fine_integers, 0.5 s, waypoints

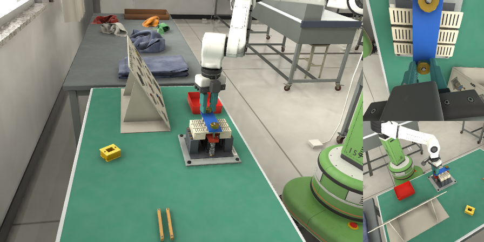R 815 -157 139, 0 0 -100, 99 -13 0, 26. Base. Camera 1409 638 639, -46 -74 -49, -86 50 4
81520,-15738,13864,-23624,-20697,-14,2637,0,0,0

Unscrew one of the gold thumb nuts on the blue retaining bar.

81542,-15749,13913,-9233,-30023,10,43,1,0,0
